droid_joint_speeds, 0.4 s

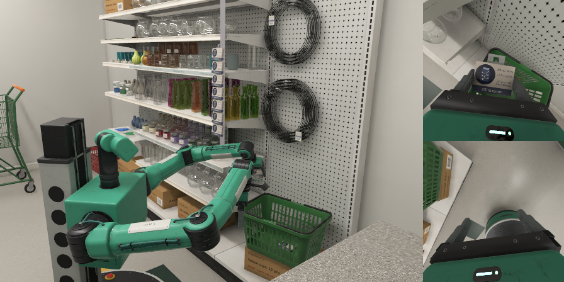R joints 101 4 -79 78 -82 103 -104, 571 87 559, 0 0 -100, 0 -100 0, 110. L joints 104 69 -89 92 60 -99 95, 620 596 557, 26 50 -82, 96 -24 15, 82. Torso joints 193. Camera 635 -1219 1228, -14 96 -26, 99 14 0

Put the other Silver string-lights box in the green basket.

[0.00, 0.00, 0.00, 0.00, 0.00, 0.00, 0.00, 0.00, -0.28, -0.46, -0.04, -0.94, 0.41, 0.11, 0.00, 0.34, 0.001]
